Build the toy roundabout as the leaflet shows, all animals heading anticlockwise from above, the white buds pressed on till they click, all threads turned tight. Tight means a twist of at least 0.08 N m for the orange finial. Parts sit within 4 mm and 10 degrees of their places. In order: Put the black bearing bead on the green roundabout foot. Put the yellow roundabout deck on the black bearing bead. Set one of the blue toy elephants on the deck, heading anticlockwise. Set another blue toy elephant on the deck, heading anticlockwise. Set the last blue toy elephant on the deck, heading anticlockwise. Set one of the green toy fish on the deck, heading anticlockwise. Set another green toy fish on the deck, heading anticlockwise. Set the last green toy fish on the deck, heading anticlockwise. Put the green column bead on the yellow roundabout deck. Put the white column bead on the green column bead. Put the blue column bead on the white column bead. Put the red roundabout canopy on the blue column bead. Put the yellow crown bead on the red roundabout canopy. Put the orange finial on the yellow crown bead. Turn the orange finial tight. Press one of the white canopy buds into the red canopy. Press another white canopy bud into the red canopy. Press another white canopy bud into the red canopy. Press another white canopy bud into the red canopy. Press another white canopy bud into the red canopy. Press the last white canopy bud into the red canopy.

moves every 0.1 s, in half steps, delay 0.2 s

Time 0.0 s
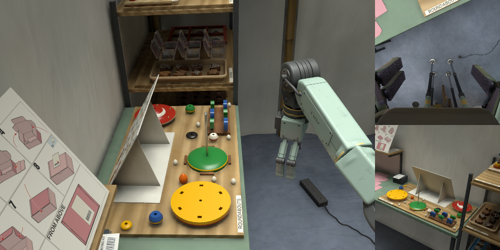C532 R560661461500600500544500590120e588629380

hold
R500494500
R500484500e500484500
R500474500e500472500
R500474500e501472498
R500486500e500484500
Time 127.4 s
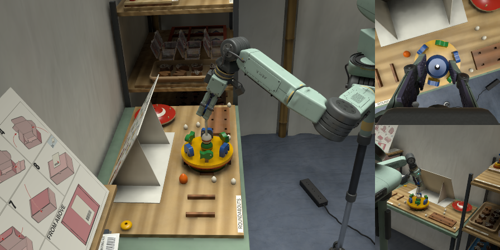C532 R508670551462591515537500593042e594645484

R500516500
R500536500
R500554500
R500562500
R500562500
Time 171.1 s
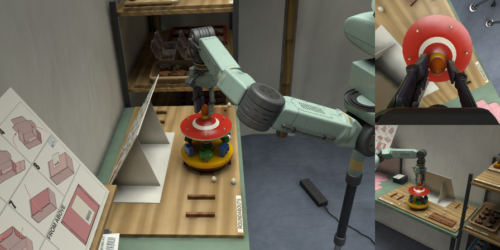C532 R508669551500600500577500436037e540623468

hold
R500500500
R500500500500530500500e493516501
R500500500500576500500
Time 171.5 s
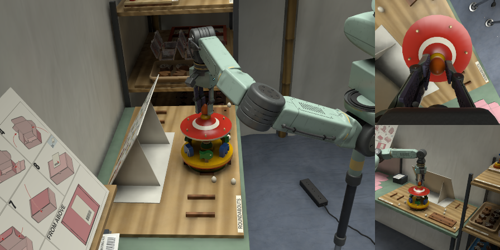C532 R508669551500600500577500436028e540623468

R500500500500604500500
R500500500500614500500
R500500500500616500500
R500500500498616499500
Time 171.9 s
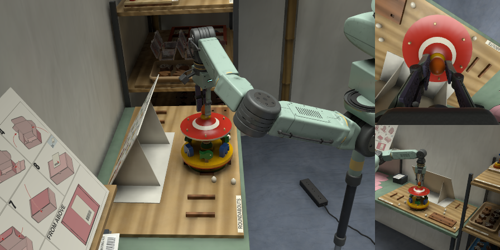C532 R508669551500600500529500404028e538628468

R500500500498614499500e496506503
R500500500500614500500
R500500500500614500500e501498498
R500500500498614499500e503496499
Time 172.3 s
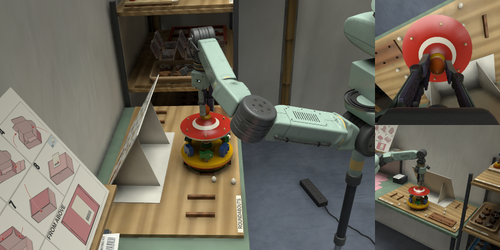C532 R507669551500600500445499416028e536632469

R500500500498616499500
R500500500498616499500e502496501
R501500498500612500500
R501500498500614500500e501500498
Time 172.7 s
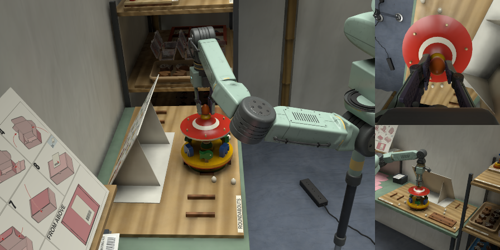C532 R508669551500600499401500488028e535633469

R498500499498616499500e502494501
R498500499498616499500
R500500500500614500500e501498498
R500500500500614500500
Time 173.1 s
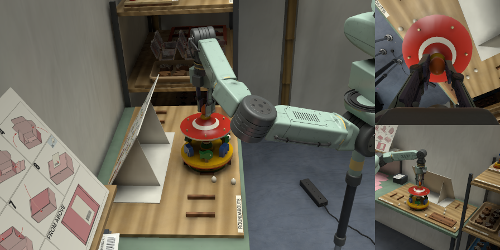C532 R508669551500600499426500567028e536632469

R498500499498612499500e499500502
R498500499498616499500e504490500
R500500500500614500500
R500500500500614500500e498506499
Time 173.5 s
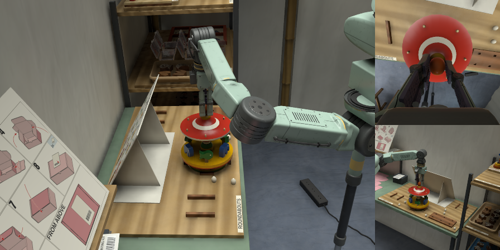C532 R508669551500600500503500600028e535633469

R498500499500616500500e500496500
R498500499500614500500
R500500500500584500500
R500500500500540500500
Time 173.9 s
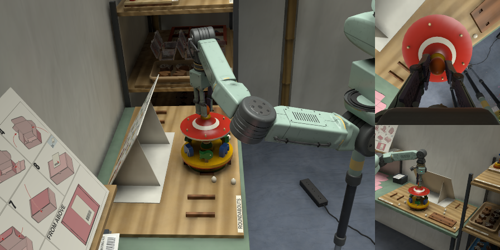C532 R508669551500600500578500562028e536633469

hold
hold
R499500502500500500510
R499500502500500500509
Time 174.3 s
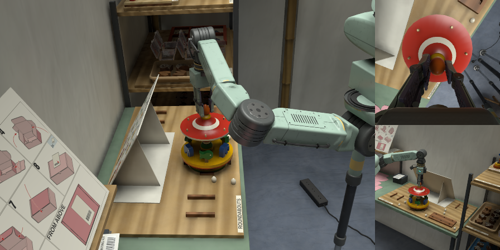C532 R508669551500600500592500538028e535635469

R500500500
hold
R500500500500488500500
R500500500500446500500
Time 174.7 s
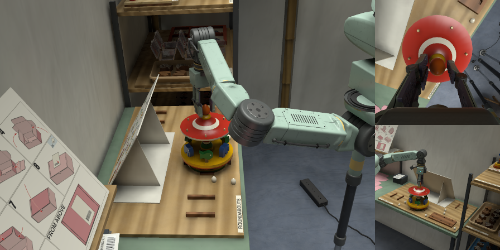C532 R508669551500600500592500538037e535635470

R500500500499406502500
R500500500499388502500
R500498500502386501500e516464495
R498500499502386501500
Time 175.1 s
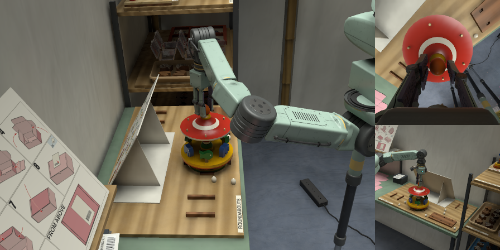C532 R508669551500600499564501577037e536632469

R500500500500384500500
R500500500500386500500
R500500500502386501500e504492497
R500498500502386501500e499502497
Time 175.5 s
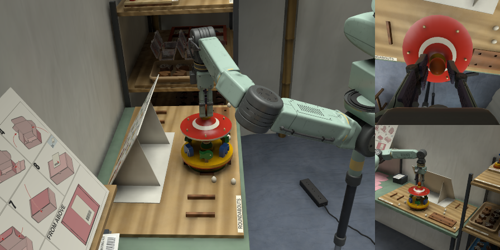C532 R508669551500600499483501598037e539625469

R498500499500386500500e497506501
R500500500500384500500
R500500500500386500500e500502500
R500500500500386500500e500500500
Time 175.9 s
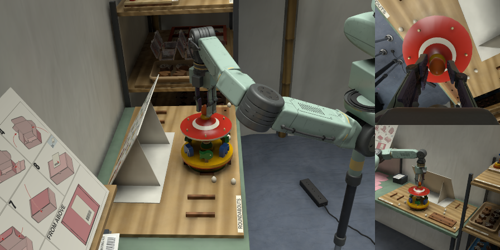C532 R507669551500600499414500551037e540624468

R500502500502384501500e496508498
R500500500499384502500e501498498
R500500500500386500500e497504501
R500498500500386500500e501498498
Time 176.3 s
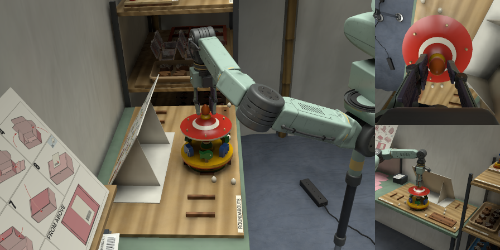C532 R508669551500600500406500467037e540624468

R500500500500386500500e501500498
R500500500500384500500e503496499
R500500500500386500500e498504499
R500500500499386502500e501500498
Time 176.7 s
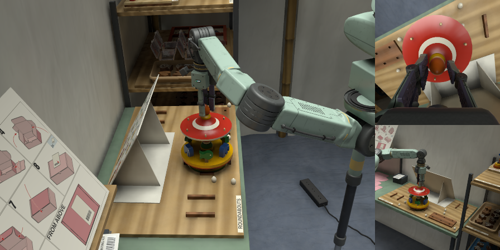C532 R508669551500600500464500407037e540623468

R500500500499384502500e498504499
R500500500500386500500e500500500
R500500500500394500500e503496499
R501500498500438500500
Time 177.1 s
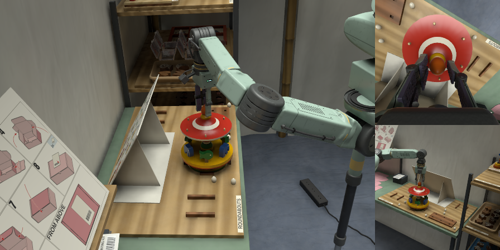C532 R508669551500600499548500412037e540624468

hold
R500500500e497506501
hold
hold
